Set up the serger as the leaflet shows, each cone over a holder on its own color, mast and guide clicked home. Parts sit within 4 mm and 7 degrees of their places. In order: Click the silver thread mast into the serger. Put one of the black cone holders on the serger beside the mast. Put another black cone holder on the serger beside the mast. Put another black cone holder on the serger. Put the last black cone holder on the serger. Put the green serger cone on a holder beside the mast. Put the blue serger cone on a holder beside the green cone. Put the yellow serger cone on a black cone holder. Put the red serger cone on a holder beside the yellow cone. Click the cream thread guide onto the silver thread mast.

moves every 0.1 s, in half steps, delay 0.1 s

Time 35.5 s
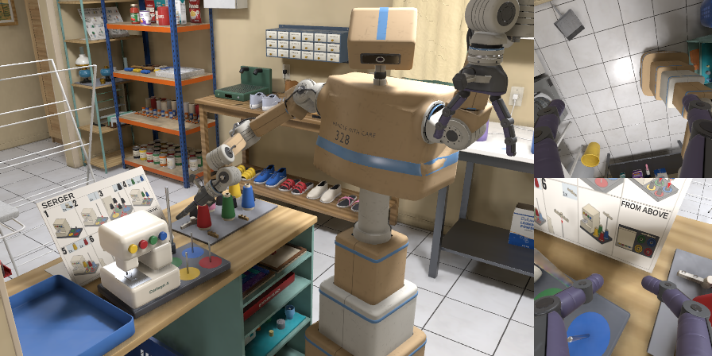C522 R425686648428567520530504595043t500470646i500529646e481627690 L601569479500600500435500576126t500575646i500426647e628521534

R491502594493532485500e541542516
R489502595495530487500e535532516
R489502593495530487500e529524511
R489506591495534489500e523518508
R494510580495534491500e518512506
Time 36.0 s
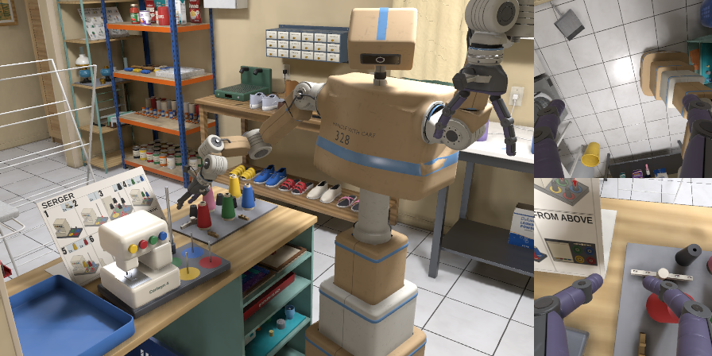C522 R422689674447578534557503582044t500470646i500530646e492638695 L601569479500600500435500576126t500575646i500426647e628521534

R499514572495534493500e514508505
R501518570495532493500e507500511
R503522573495532493500e498492516
R502524577492534495500
R502526577492532495500
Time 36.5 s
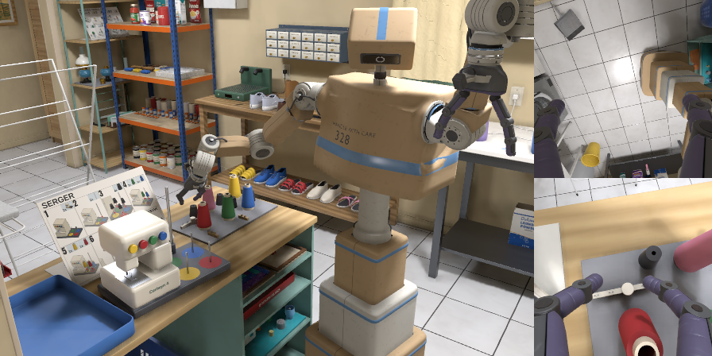C522 R423695695466584543580501560044t500470646i500530646e495639698 L601569479500600500435500576126t500575646i500426647e628521534

R503522571494530495500
R504518559494524495500
R504512539494518497500
R504506524496512498500
hold
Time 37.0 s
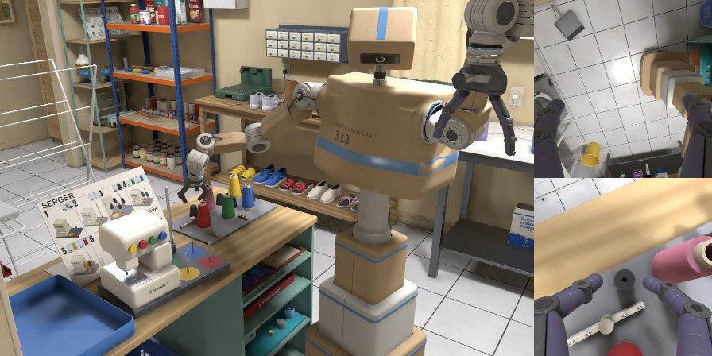C522 R423702711481587544592500540044t500470646i500530646e492634702 L601569479500600500435500576126t500575646i500426647e628521534

hold
R504496500
hold
R502498500
R502508498
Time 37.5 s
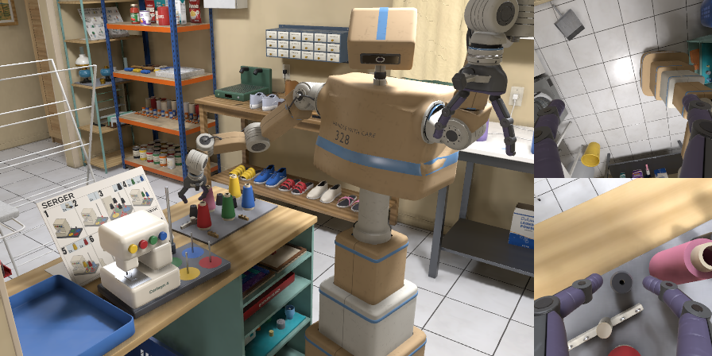C522 R424702712481588544592500539044t500470646i500530646e492634702 L601569479500600500435500576126t500575646i500426647e628521534

R502518498
R502528500
R504532500
R504528500500500502500
R502518500
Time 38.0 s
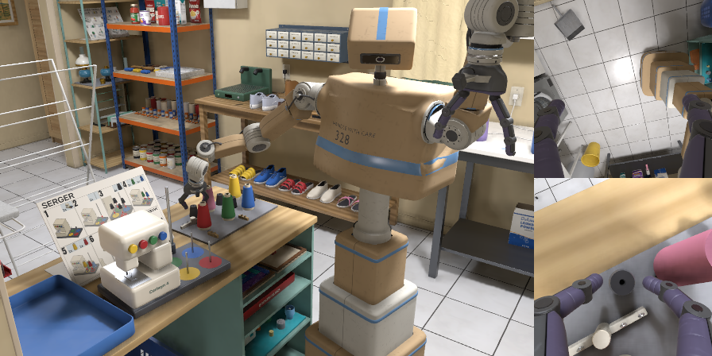C522 R424709711482588545592500539044t500470646i500530646e491634701 L601569479500600500435500576126t500575646i500426647e628521534

hold
hold
R504496500t500504500i500496500
hold
Rt500504500i500496500
Rt500504500i500496500
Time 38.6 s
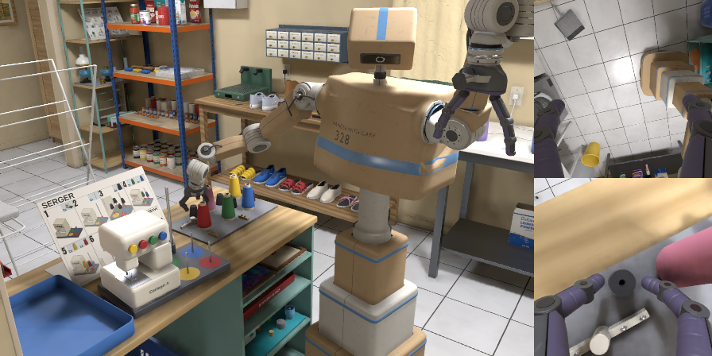C522 R424711712481588545592500539038t500472646i500527646e491634701 L601569479500600500435500576126t500575646i500426647e628521534

Rt500504500i500496500
Rt500504500i500496500
Rt500504500i500496500
Rt500504500i500496500
Rt500505499i500491498
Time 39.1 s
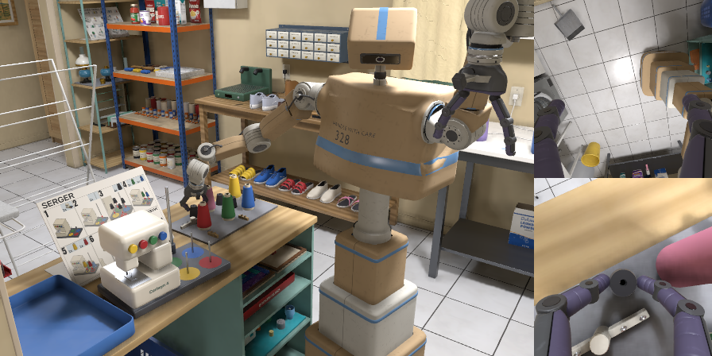C522 R424711712481587545592500539029t500478646i500523646e491634701 L601569479500600500435500576126t500575646i500426647e628521534

Rt500516493i500474489
Rt500527487i500460478
Rt500529485i500458475
Rt500529485i500457474
Rt500529485
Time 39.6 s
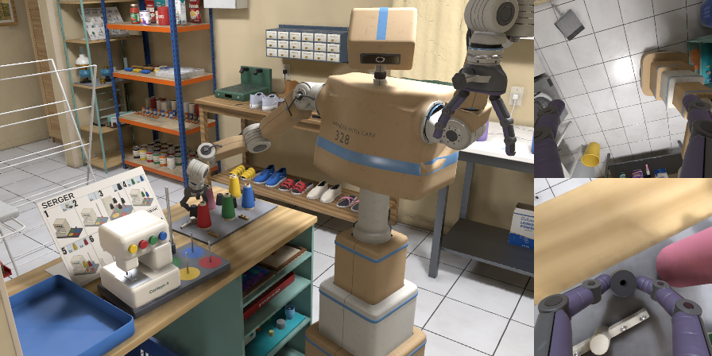C522 R424711712481588545592500539023t500480645i500520646e491634701 L601569479500600500435500576126t500575646i500426647e628521534

hold
hold
R501480492502496500500
R500460480502490500500
R498444460500482502500e508510499
R498434440500472502500
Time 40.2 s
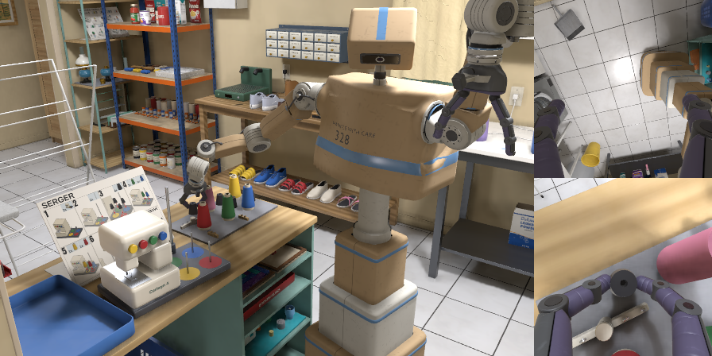C522 R423706708478587544590500544023t500481645i500520646e492634702 L601569479500600500435500576126t500575646i500426647e628521534

R502436422502466500500
R503442410502464500500e505532448
R504450400502464500500e515544429
R508460396502466500500e520544424
R513466393502466500500e521540426
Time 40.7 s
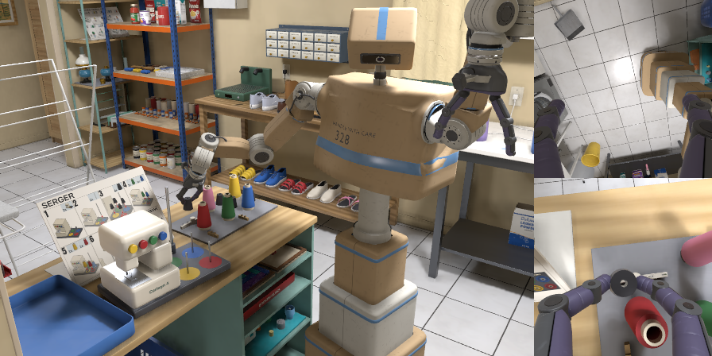C522 R422691685464586536571501570023t500481645i500520646e495642692 L601569479500600500435500576126t500575646i500426647e628521534

R517470393502468500500e519530432
R519474391500468500500
R519476393500468500500
R521478394500466500500e509508447
R521480394500466498500e507504450
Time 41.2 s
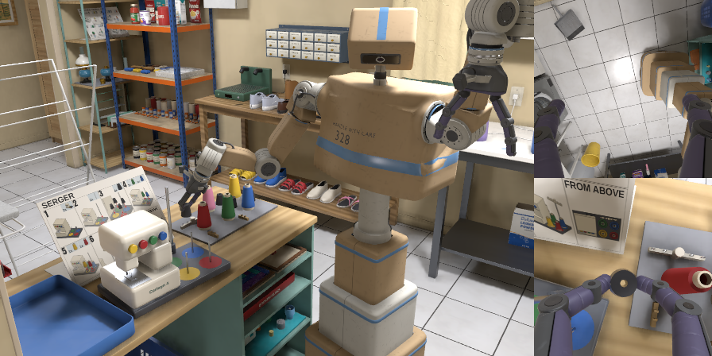C522 R426684655455586524546500589023t500481645i500520646e500650673 L601569479500600500435500576126t500575646i500426647e628521534

R518482397500468498500e497496451
R510484395498466498500
R497490393498464498500
R482496396498464498500
R466500414498468498500
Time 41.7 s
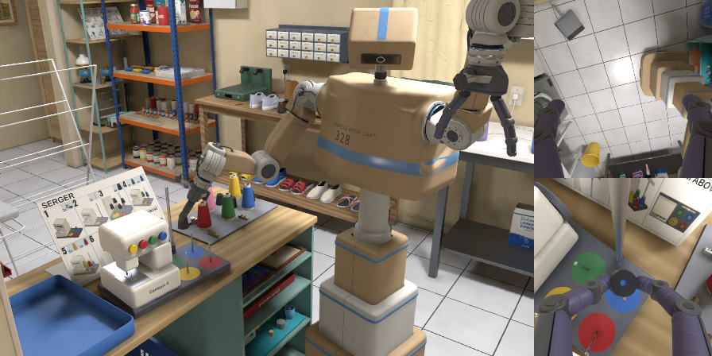C522 R427681624451587509515499599023t500481645i500520646e497647660 L601570479500600500435500576126t500575646i500426647e628521535

R456504433496472498500e421426510
R462506460496480498500e439436512
R472506483496488498500e461456510
R486502495496494500500e479478506
hold
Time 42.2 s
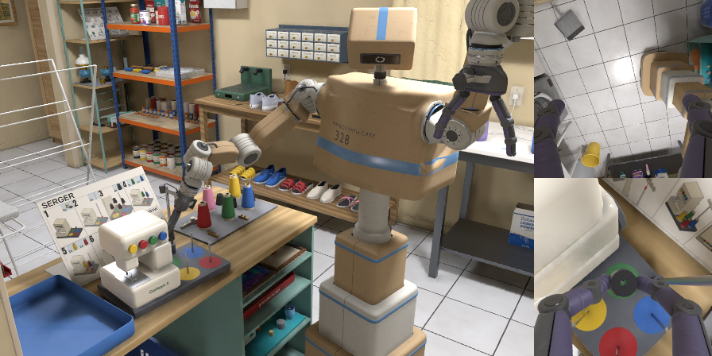C522 R418683610452587499496499600023t500481645i500520646e482632661 L601570479500600500435500576126t500575646i500426647e628521535

R502496502
hold
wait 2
R502496504
hold
hold
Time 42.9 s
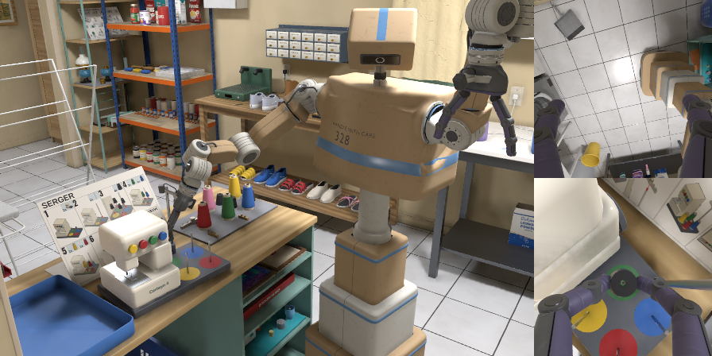C522 R418683610451587497495500600023t500481645i500520646e481632662 L601569479500600500435500576126t500575646i500426647e628521535

hold
R502506502
R502516502
R502518504e495492508
R502518504e493490507
R502528502e493492505
